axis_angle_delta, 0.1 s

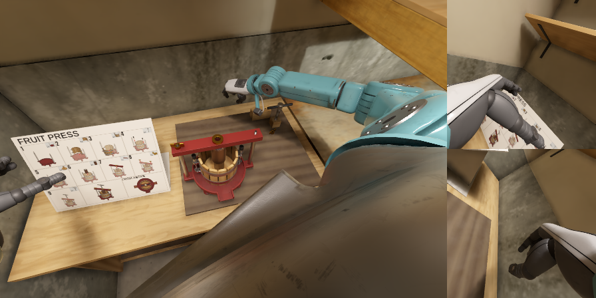R 524 -458 216, 37 -24 -90, 85 46 23, 19, tips 15 23 125, 15 71 126, 7 44 74. L 433 120 419, 55 -77 -32, -81 -59 1, 96, tips 15 12 123, 21 -106 124, 4 -106 125. Base. Head -39 55. Camera 79 -46 731, 44 -36 -82, -63 -77 0

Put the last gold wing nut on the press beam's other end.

right position: -2.9 -4.1 -1.3; rotation: 0.02 0.67 -0.74 12.2; gripper: 1.9; thumb: 0.0 0.0 0.0; index: 0.0 0.0 0.0; middle: 0.0 0.0 0.0
left position: 0.0 0.0 0.0
base: 0.0 0.0 0.0
head: 0.1 0.0
